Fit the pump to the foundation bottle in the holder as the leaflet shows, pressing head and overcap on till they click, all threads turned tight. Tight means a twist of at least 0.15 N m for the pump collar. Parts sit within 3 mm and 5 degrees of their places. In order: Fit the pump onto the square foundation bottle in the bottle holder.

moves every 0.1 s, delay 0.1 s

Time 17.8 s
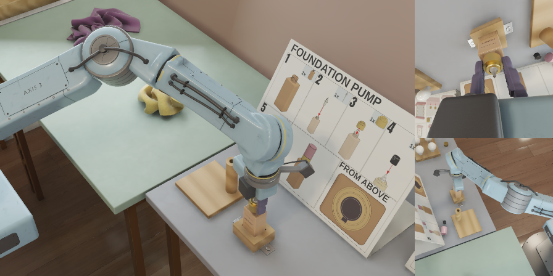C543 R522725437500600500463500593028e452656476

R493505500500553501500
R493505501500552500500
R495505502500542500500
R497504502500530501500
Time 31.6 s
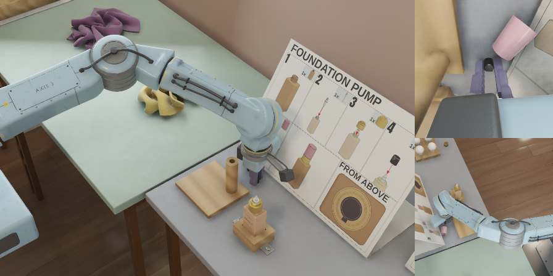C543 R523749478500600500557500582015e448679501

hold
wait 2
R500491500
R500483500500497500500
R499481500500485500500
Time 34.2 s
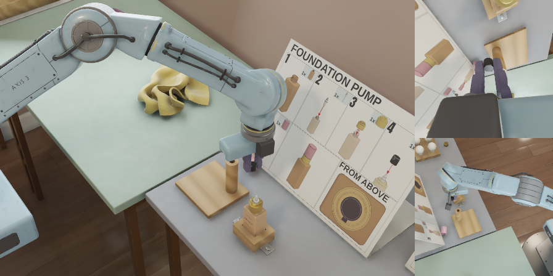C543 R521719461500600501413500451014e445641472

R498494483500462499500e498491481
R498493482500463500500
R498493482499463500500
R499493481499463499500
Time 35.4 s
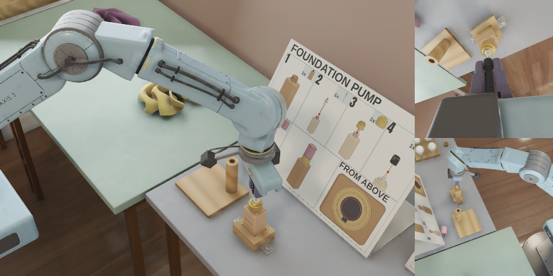C543 R520715442500600501533501405014e443634452

hold
R500501500
R501505500500501501500
R501510500500502501500
R501510499
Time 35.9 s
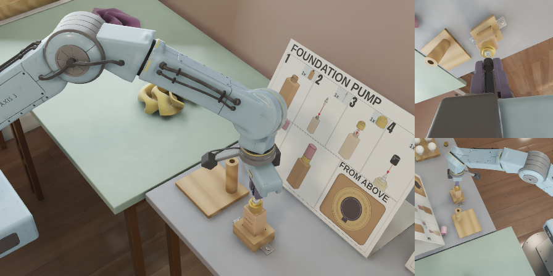C543 R520716442500600501532501405014e444635452

R500509500
R500511500
R500513500
hold
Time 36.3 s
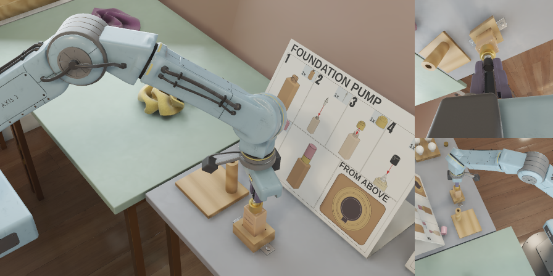C543 R520719442500600500531500405014e445636452

hold
R500505500
R500502500
R500499500
R500496500
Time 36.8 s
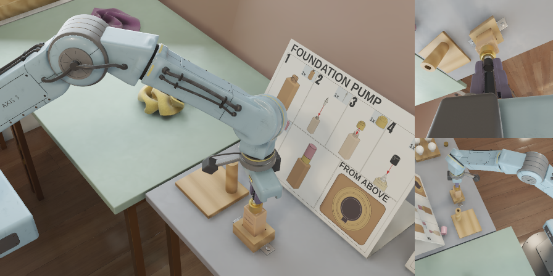C543 R520719442500600501531501405014e445636452

hold
hold
hold
R500501500
R500503500
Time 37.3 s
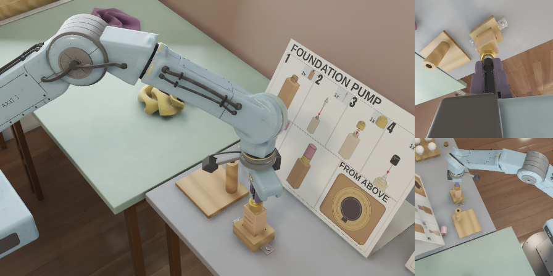C543 R520718442500600501531501405014e445636452

hold
R500501500500500500510
R500500500500500500509
hold
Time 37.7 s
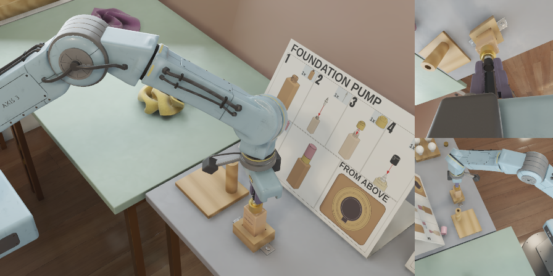C543 R520719442500600501531501405018e445636452

hold
R499498500
R499487501
R499477504500503499516
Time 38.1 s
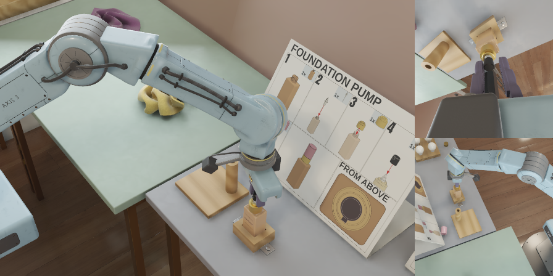C543 R520718442499600501531501405023e445636452

R500477512501515498500
R501484522503528497500
R502495535504533497500
R502504547505534497500
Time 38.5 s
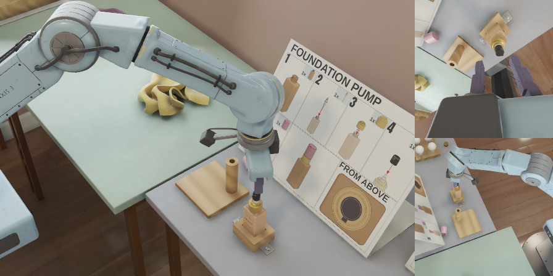C543 R520709449504600503502503400039e442632456

R503510553506535498500
R503511551506536498500
R502512551507536498500
R502513550508535499500
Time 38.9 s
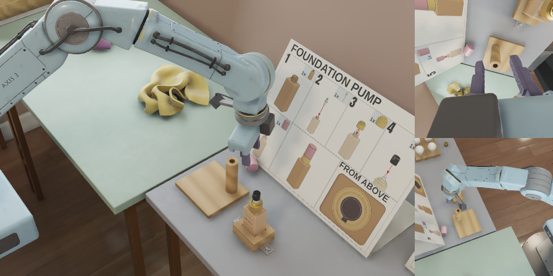C543 R521714472511599507451512414039e440632470

R503519542508535499500
R502526532509535499500
R501534519509534500500
R502537507508529500500
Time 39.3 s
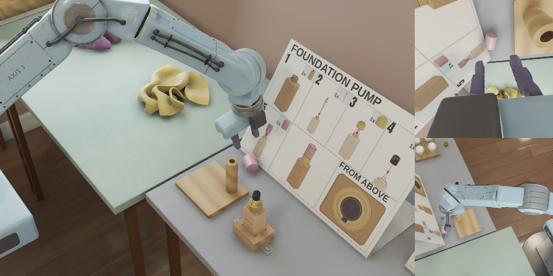C543 R522723489518598512414521454039e439637483

R503532501506518500500
R502521501503508500500
R501511501501503500500
hold
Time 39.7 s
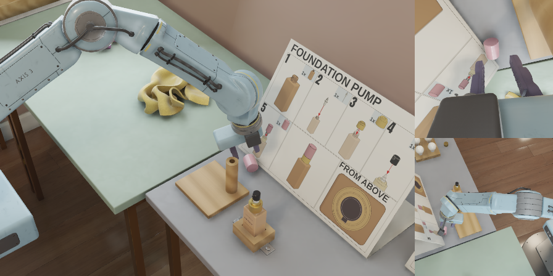C543 R523735490521597514406524477039e442644486

hold
hold
R502507501
R504515502
R505519502
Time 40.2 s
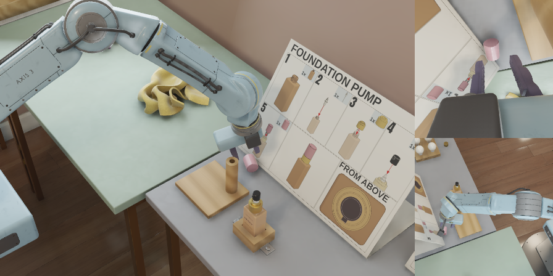C543 R524737490521597514406524477039e443645486

R505518502500500499500
R503516502
R501513502
R500506501
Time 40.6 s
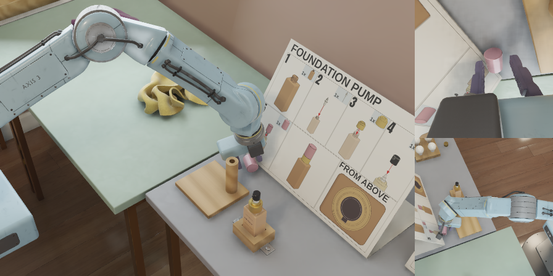C543 R525745491521597514406524477039e445651487

hold
hold
R500500500500500500460
hold
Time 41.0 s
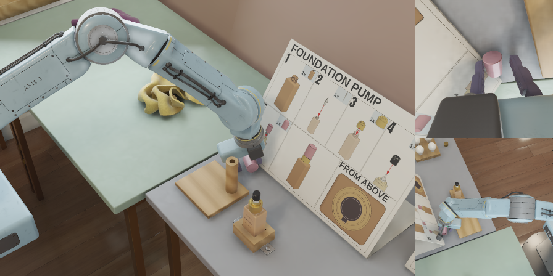C543 R525746491522597514406525477039e446652487

hold
hold
hold
hold
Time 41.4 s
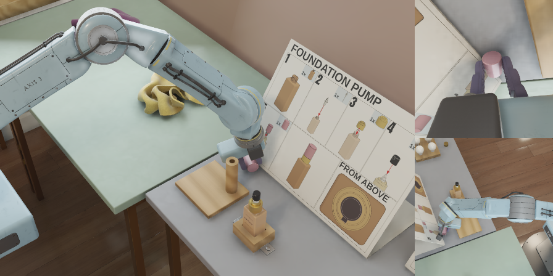C543 R525746491522597514406525477027e446652487

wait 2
R500491500
R500481499498501500500
R500469497487503501500
R500461493474506502500
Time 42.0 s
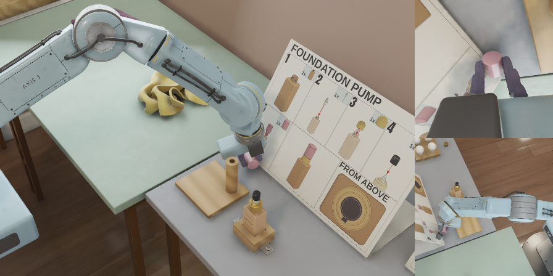C543 R526744491522597514406524477027e445650488

R499458487467509502500
R499460478465510501500
R500467467464509500500
R499473458463509500500
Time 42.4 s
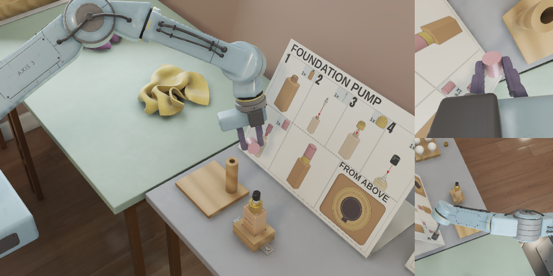C543 R525725485518593468403512480027e437654504

R499479450464509500500
R499481446464509500500
R499481445464509501500e512547505
R499482446464509500500e513548500
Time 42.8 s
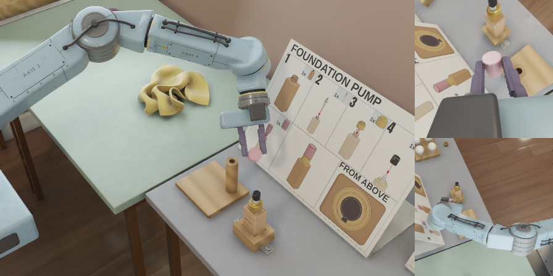C543 R525714465511563423401503489027e439668510

R499484451467508500500e513545494
R499487456470507500500e513542490
R499495471479505500500e510533491
R499503484488502500500
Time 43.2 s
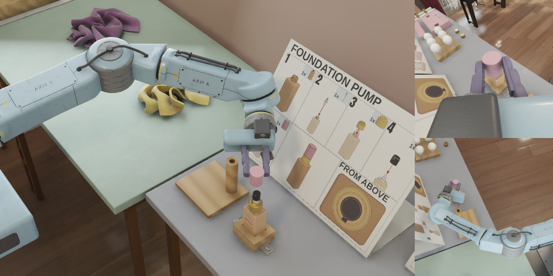C543 R524707444500520402400500500027e444687508

R500504494494501500500
hold
R500500499
hold
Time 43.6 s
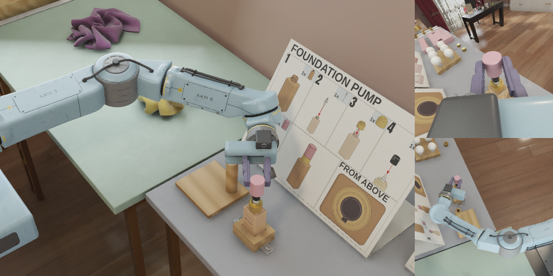C543 R524707439498508400400500502027e446693506

R500502500
R499507501501500500500
R499513502502500501500
R500516502
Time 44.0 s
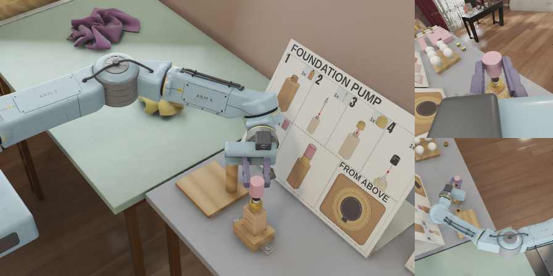C543 R524709440498509400400501502027e446694506

R500516501
R500513500
R500510501
R500509500
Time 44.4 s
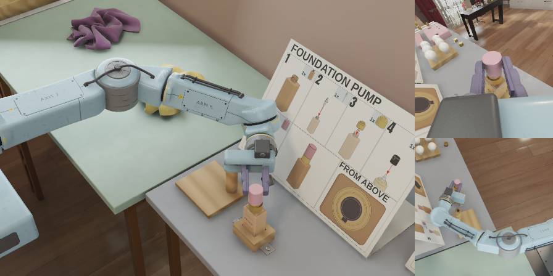C543 R524715440498510401400500502027e446697506

R500511500
R500512500
R500510501
R500504501
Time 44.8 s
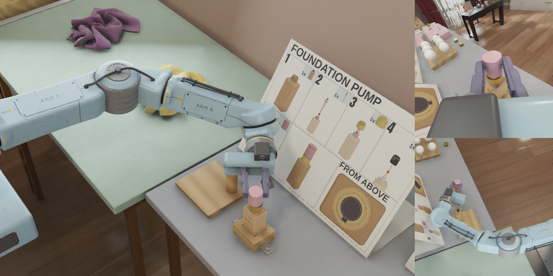C543 R524717440498508400400500502028e446699506

R500501500
R500498501
R500495501
hold
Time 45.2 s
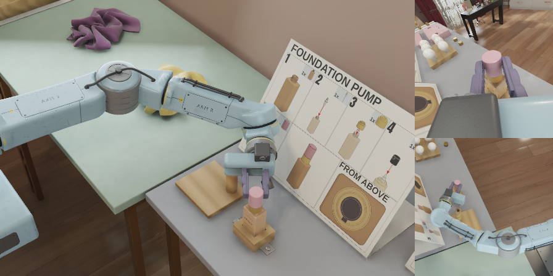C543 R524717440498509400400500502027e446698506

hold
hold
R500501500
R500503500
hold
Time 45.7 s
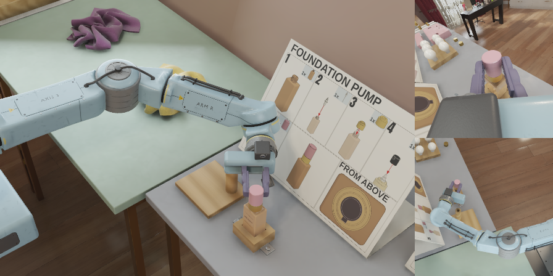C543 R524716440498510400400500502027e446697506

R499502500500500500510
hold
R500500501
hold
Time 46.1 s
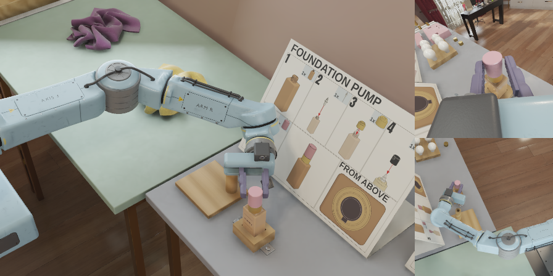C543 R524717440498509400400500502037e446698506

R500499500
R501492504
R503484509
R502473515
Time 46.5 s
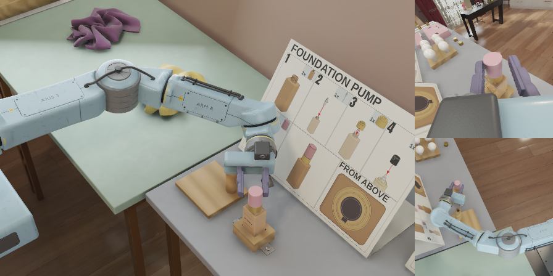C543 R524715441498509400400500502037e446697506

R501465519
R501461521
R501464519
R500473515
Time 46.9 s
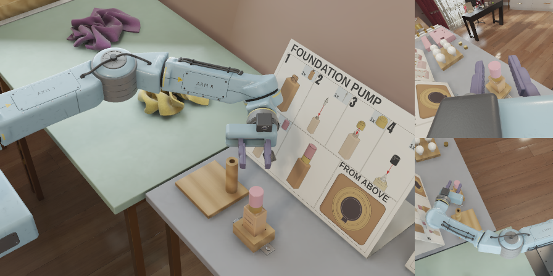C543 R525701449498510400400500502037e445690507

R500482510
R501491505
R500497501
hold
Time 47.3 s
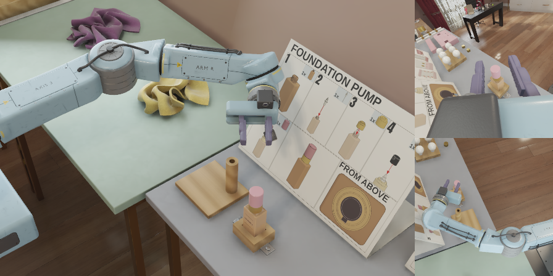C543 R525693454498510400400500502037e445685507

hold
hold
hold
hold
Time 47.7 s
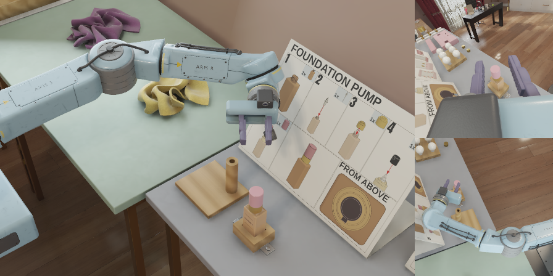C543 R525693454498509400400500502037e445685507

hold
hold
hold
hold
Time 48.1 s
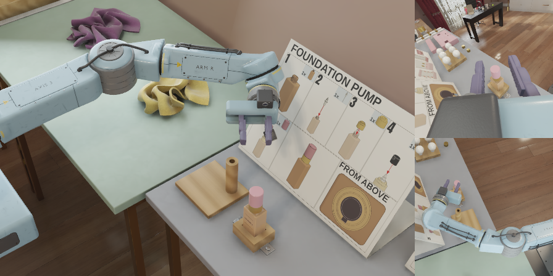C543 R525693454498509400400500502037e445685507

done
